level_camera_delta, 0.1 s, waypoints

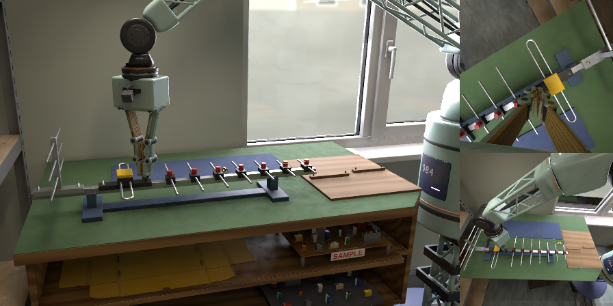R -223 381 1114, 0 100 0, -92 0 38, 3. Base. Camera 1293, 0 29 96, 100 0 0

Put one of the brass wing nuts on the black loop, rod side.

R499502502500578500497 B500500500
